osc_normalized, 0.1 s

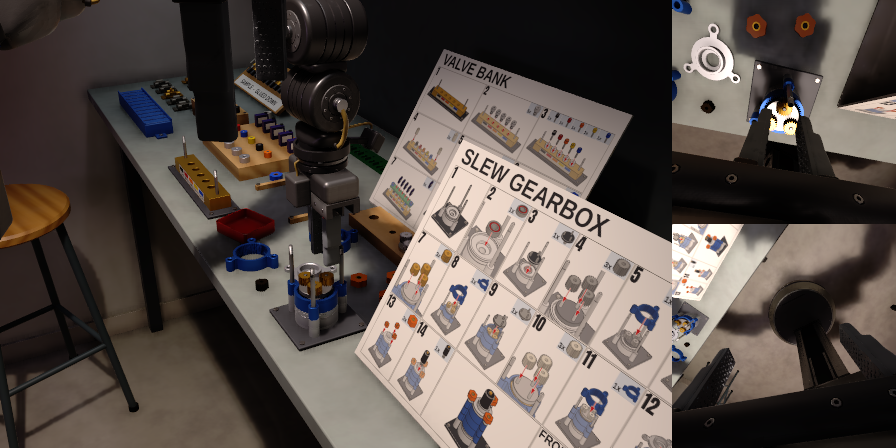R 367 -19 444, 0 0 -100, -25 -97 0, 110. L 436 371 108, 1 0 -100, 37 -93 0, 27. Camera 385 -447 567, 7 89 -46, 100 -9 -1

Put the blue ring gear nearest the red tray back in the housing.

[0.000, 0.000, 0.000, 0.000, 0.000, 0.000, -1.00, -0.005, 0.006, 0.119, -0.001, -0.001, 0.014, 0.51]
